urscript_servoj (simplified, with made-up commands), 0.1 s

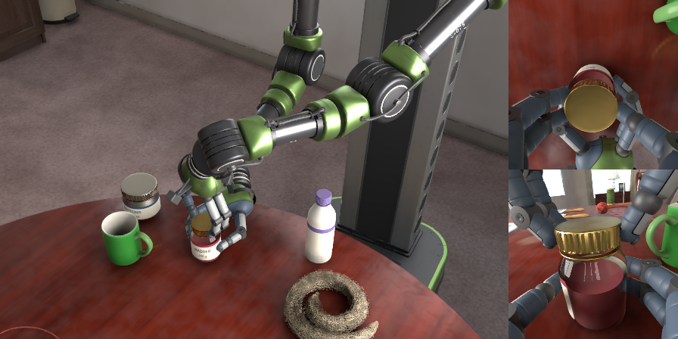R joints 2 -5 85 91 -45 -3, 635 -151 42, 99 5 -14, 5 -100 0, 53, tips 0 -34 144, 12 36 146, -12 36 146. L joints -28 48 48 37 -85 106, 638 -153 96, 0 2 -100, -22 -98 -2, 42, tips 0 29 144, 12 -31 146, -12 -30 146. Torso joints 566. Camera 1340 385 950, -66 -40 -63, -51 86 0
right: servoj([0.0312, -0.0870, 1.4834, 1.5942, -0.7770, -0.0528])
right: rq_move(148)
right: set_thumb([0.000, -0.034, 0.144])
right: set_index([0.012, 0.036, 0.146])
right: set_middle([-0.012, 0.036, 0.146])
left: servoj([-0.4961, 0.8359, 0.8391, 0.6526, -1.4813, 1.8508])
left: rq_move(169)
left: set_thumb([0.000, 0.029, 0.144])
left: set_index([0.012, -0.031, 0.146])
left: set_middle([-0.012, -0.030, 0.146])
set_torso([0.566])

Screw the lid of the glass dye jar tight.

right: servoj([0.0616, -0.0780, 1.4776, 1.5762, -0.8544, -0.0454])
right: rq_move(177)
right: set_thumb([0.000, -0.003, 0.134])
right: set_index([0.012, 0.007, 0.138])
right: set_middle([-0.012, 0.007, 0.138])
left: servoj([-0.4899, 0.9721, 0.5782, 0.6946, -1.6161, 1.4917])
left: rq_move(199)
left: set_thumb([0.000, 0.000, 0.133])
left: set_index([0.012, -0.004, 0.138])
left: set_middle([-0.012, -0.005, 0.138])
